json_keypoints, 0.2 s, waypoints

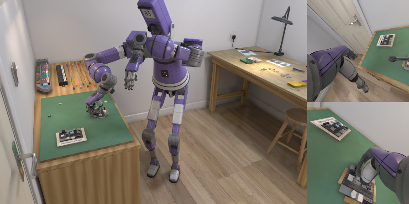R 541 -277 26, 0 0 -100, 62 -79 0, 0, tips 17 40 107, 19 52 108, 6 44 74, -10 40 66. L 532 -39 250, 0 0 -100, -100 0 0, 96, tips 15 12 123, 21 -106 124, 4 -106 125, -13 -107 122. Base. Camera 1662 457 766, -84 -28 -46, -31 95 0
{"right": {"points": [540.7, -277.8, 145.6, 534.3, -269.5, 25.6, 546.7, -285.3, 25.5], "thumb": [17.4, 40.0, 107.0], "index": [19.4, 52.0, 108.1], "middle": [6.4, 43.9, 73.9], "ring": [-10.0, 40.0, 66.1]}, "left": {"points": [532.3, -38.6, 370.0, 474.3, -38.7, 250.0, 590.3, -38.7, 250.0], "thumb": [15.1, 12.0, 123.1], "index": [21.1, -105.7, 124.2], "middle": [4.0, -106.3, 125.3], "ring": [-12.5, -106.9, 121.6]}, "base": [0.0, 0.0, 0.000]}

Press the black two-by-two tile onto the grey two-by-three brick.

{"right": {"points": [536.3, -276.7, 135.2, 529.7, -268.4, 15.2, 542.2, -284.3, 15.2], "thumb": [17.4, 41.6, 104.8], "index": [19.5, 49.0, 106.0], "middle": [6.4, 43.9, 71.9], "ring": [-10.0, 40.0, 64.1]}, "left": {"points": [532.2, -38.6, 370.0, 474.2, -38.7, 250.0, 590.2, -38.7, 250.0]}, "base": [-0.1, 0.0, 0.000]}
